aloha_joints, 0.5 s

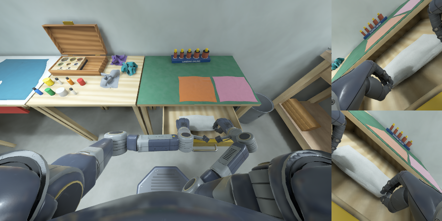R joints 93 -15 -43 105 33 -68 -64, 409 -323 743, 21 2 -98, 97 10 21, 0, tips 16 33 123, 24 46 124, 6 45 123, -10 42 57, -22 41 52. L joints -5 35 -85 83 -13 -81 87, 409 -117 743, 20 -2 -98, -97 10 -20, 0, tips 16 -40 122, 24 -46 124, 6 -43 122, -10 -42 57, -22 -41 51. Torso joints 550. Base. Head 0 56. Camera 103 -1 1399, 56 0 -83, 0 -100 0
[-0.092, 0.617, -1.490, 1.441, -0.235, -1.421, 1.513, 0.00, 0.016, -0.040, 0.122, 0.024, -0.046, 0.124, 0.006, -0.043, 0.122, -0.010, -0.042, 0.057, -0.022, -0.041, 0.051, 1.620, -0.256, -0.755, 1.824, 0.580, -1.194, -1.123, 0.00, 0.016, 0.033, 0.123, 0.024, 0.046, 0.124, 0.006, 0.045, 0.123, -0.010, 0.042, 0.057, -0.022, 0.041, 0.052, 0.550, 0.000, 0.000, 0.000, -0.001, 0.978]

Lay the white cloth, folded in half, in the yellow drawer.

[-0.091, 0.617, -1.490, 1.441, -0.235, -1.421, 1.513, 0.24, 0.015, -0.028, 0.124, 0.024, -0.066, 0.125, 0.007, -0.065, 0.125, -0.010, -0.040, 0.065, -0.021, -0.040, 0.059, 1.620, -0.256, -0.755, 1.824, 0.580, -1.194, -1.123, 0.24, 0.015, 0.028, 0.124, 0.023, 0.066, 0.125, 0.007, 0.066, 0.125, -0.010, 0.041, 0.064, -0.022, 0.040, 0.058, 0.550, 0.000, 0.000, 0.000, 0.000, 0.978]
